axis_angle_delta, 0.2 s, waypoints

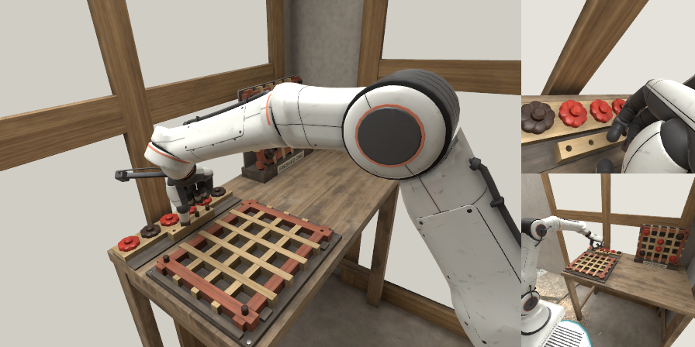R 768 -125 72, 4 -4 -100, 63 -77 5, 13, tips 24 42 154, 25 91 157, 9 61 105, -14 57 93, -30 55 84. Base. Camera 213 332 524, 50 -75 -44, -84 -53 -6

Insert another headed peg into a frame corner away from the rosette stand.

position: 1.7 -4.1 -0.2; rotation: -0.50 -0.86 -0.09 0.7; gripper: 1.2; thumb: 0.1 0.1 0.0; index: 0.0 0.0 0.0; middle: 0.0 0.0 0.0; ring: 0.0 0.0 0.1; little: 0.0 0.0 0.1
base: 0.0 0.0 0.0
